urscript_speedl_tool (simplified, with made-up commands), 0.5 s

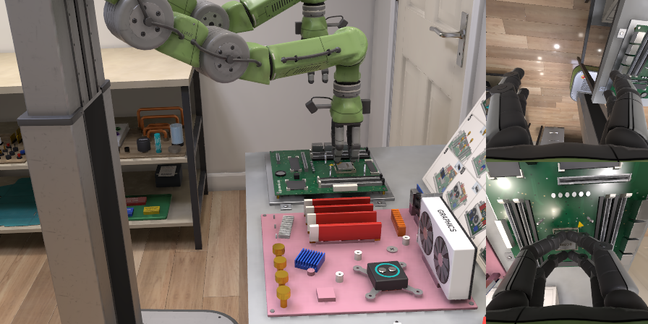R 214 541 1228, 0 100 0, 1 0 100, 0, tips 18 -7 147, 18 6 147, -18 8 147, -18 -6 147. L 174 420 1534, 0 100 0, 6 0 -100, 126, tips 18 74 147, 18 -74 147, -18 -74 147, -18 74 147. Base. Camera 588, -2 41 91, 100 4 0

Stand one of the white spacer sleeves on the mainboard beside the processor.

right: speedl(in_tool([0.004, -0.027, -0.030, 0.00, 0.01, -0.01]), a=5)
right: rq_move(232)
right: set_thumb([0.000, -0.023, 0.000])
right: set_index([0.000, 0.022, 0.000])
right: set_middle([0.000, 0.022, 0.000])
right: set_ring([0.000, -0.021, 0.000])
left: speedl(in_tool([0.000, 0.000, 0.000, 0.00, 0.00, 0.00]), a=5)
left: rq_move(0)
left: set_thumb([0.000, 0.000, 0.000])
left: set_index([0.000, 0.000, 0.000])
left: set_middle([0.000, 0.000, 0.000])
left: set_ring([0.000, 0.000, 0.000])
set_base([0.000, 0.000, 0.000])
